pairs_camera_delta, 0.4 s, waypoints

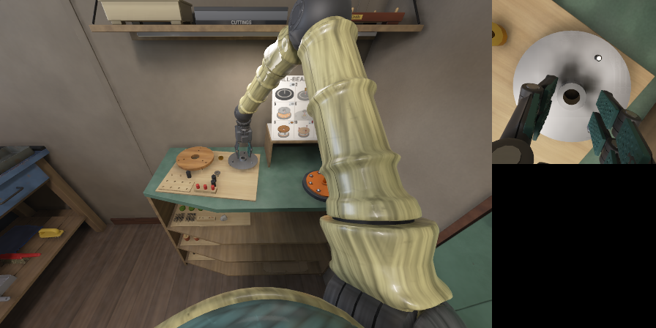R -14 -61 940, -1 78 63, 99 -10 14, 52. Camera 615, 0 -78 -63

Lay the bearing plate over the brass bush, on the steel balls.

position x=-2 y=+20 z=+15 rotation rx=+0.0 ry=+0.0 rz=+0.0
